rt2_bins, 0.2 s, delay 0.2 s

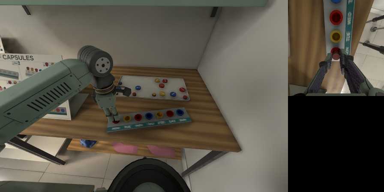R 487 167 873, 0 0 -100, -97 -24 0, 22. Base. Head 6 45. Camera 237 9 1247, 71 8 -70, 11 -99 0

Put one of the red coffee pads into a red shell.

0 128 127 121 128 128 128 255 128 128 128 128 128
